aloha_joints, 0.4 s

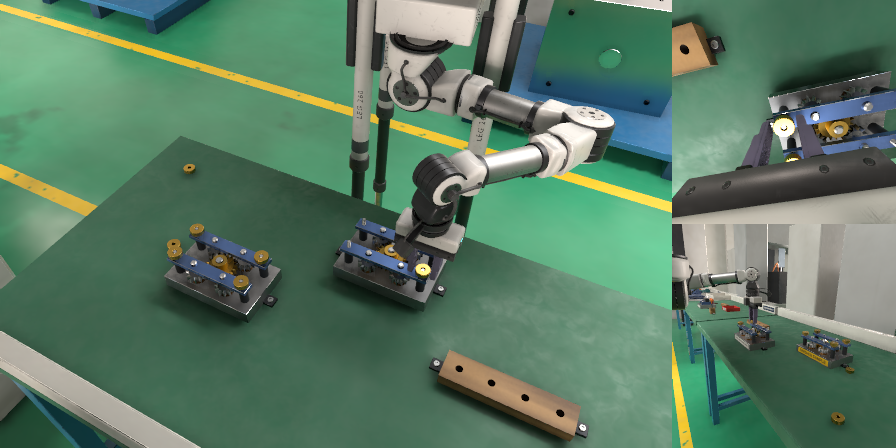R joints -77 91 79 122 83 98 143, 626 113 94, 0 0 -100, -15 -99 0, 34. Torso joints 624. Base. Camera 1276 162 887, -65 -22 -73, -31 95 -1
[-1.349, 1.596, 1.381, 2.137, 1.446, 1.718, 2.496, 0.31, 0.624, 0.000, 0.000, 0.000]

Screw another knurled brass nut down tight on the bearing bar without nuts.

[-1.358, 1.648, 1.409, 2.137, 1.418, 1.666, 1.615, 0.31, 0.624, 0.000, 0.000, 0.000]
